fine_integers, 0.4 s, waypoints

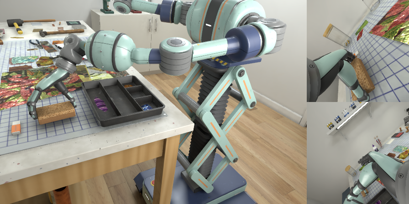R 511 -99 425, 54 77 -34, 80 -59 -9, 96, tips 15 -12 123, 21 106 124, 4 106 125, -13 107 122. L 748 52 34, -2 28 -96, -100 -8 0, 96, tips 16 17 120, 21 -109 122, 4 -104 125, -13 -104 122. Camera 754 740 437, -41 -76 -50, -89 45 6
51090,-9893,42531,-19770,-9197,-13233,9600,1492,-1201,12307,2112,10563,12425,394,10631,12533,-1256,10666,12163,74752,5177,3371,-21608,19859,3076,9600,1564,1692,11969,2095,-10862,12166,355,-10416,12521,-1277,-10429,12195

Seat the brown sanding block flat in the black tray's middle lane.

51046,-9847,42547,-19761,-9201,-13243,9600,1492,-1200,12307,2112,10562,12425,393,10631,12533,-1256,10666,12164,71283,4671,8393,-17272,23309,2489,9366,1264,1392,12069,2104,-10745,12256,454,-9516,12620,-1264,-10152,12268
